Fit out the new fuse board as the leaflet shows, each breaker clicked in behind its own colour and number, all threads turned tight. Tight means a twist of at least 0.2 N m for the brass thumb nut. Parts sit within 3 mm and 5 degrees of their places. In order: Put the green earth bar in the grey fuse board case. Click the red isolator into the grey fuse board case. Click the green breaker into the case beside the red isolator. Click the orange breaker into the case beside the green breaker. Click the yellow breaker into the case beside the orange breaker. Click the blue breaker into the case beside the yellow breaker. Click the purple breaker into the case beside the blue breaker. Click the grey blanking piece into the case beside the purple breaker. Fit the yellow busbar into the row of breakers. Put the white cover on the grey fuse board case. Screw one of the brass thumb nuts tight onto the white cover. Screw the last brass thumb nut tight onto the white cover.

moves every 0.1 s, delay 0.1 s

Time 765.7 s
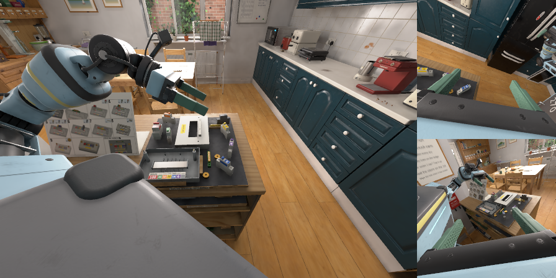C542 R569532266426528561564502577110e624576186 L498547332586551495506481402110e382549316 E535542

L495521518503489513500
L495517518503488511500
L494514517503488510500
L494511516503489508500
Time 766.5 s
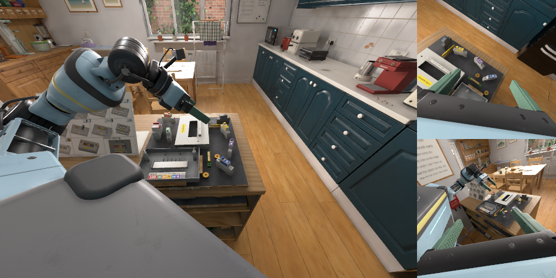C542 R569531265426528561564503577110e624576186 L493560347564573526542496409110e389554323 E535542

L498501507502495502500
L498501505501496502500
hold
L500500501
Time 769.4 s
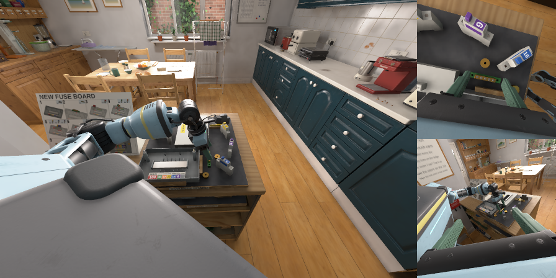C542 R569531265426528561564503577110e624576186 L502618355534594501502500400070e410574331 E535542

L500516500
L499513500
L500507500
hold
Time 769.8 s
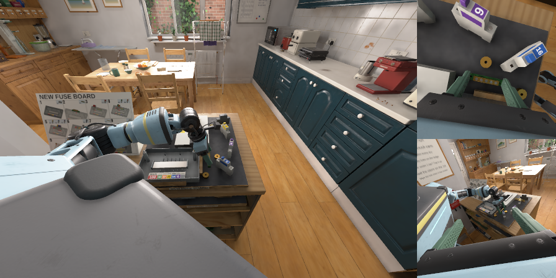C542 R569531265426528561564502577110e624576186 L502624355534594501502500400070e410577330 E535542

hold
hold
L499500500500500500460
L499500500500500500460
L500500500500500500460
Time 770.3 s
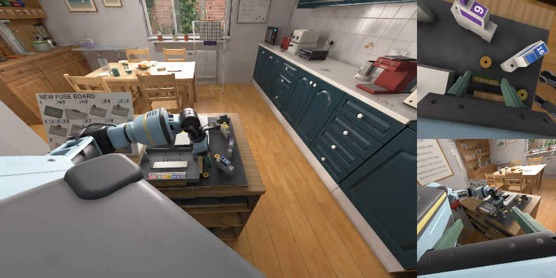C542 R569531265426528561564503577110e624576186 L502624355534594501503500400059e410577329 E535542

L500500500500500500490
L500493500500500500490
L500481500500500500490
L501467501
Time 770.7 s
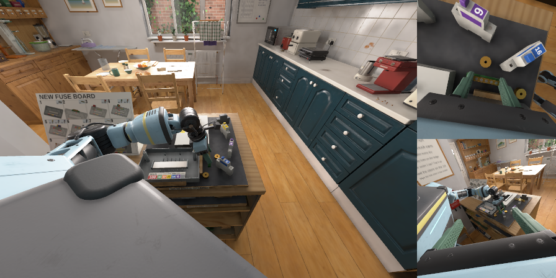C542 R569531265426528561564503577110e624576186 L501622354534594501502500400055e409577329 E535542

L501455501
L494454501500495500500
L483463503500486500500
L473477505500474500500
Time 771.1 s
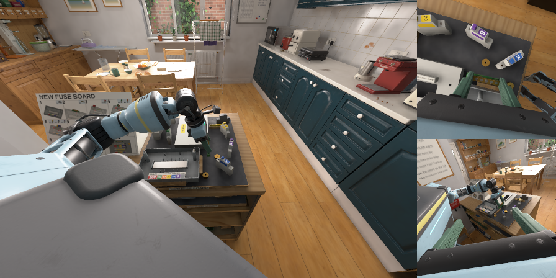C542 R569531265426528561564503577110e624576186 L499604355534594504509501400055e409571332 E535542

L463491507499461500500
L457499509499454500500
L454501509500452500500
L452501508500451500500
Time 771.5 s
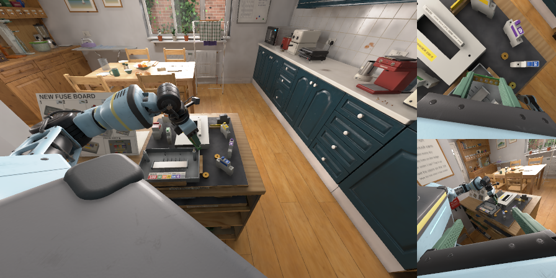C542 R569531265426528561564503577110e624576186 L483601359526594522563500423055e397565327 E535542

L451501508500451500500
L454502507500454501500
L461505505500458501500
L472516503500470500500
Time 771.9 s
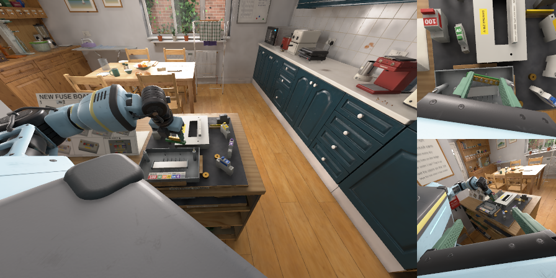C542 R569531265426528561564502577110e624576186 L462601362505594534599500483055e387558320 E535542

L485532502500486500500
L495536501
L499527500
L500516500
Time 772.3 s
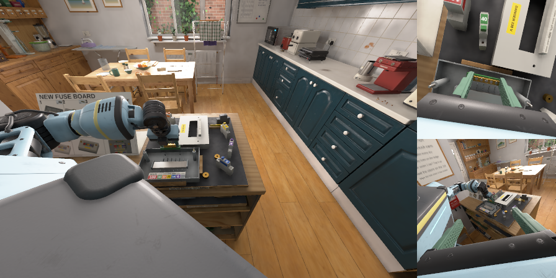C542 R569531265426528561564503577110e624576186 L456614363499594534600500503055e385558318 E535542

L501508500
L501504500
hold
hold
